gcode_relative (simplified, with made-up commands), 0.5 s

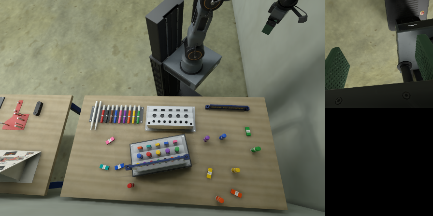R 335 250 1291, 0 0 -100, 0 -100 0, 94. Base. Camera 418 -613 1934, -29 24 -92, 75 66 -6

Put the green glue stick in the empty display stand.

M100 (base) 127.6 7.5 7.0
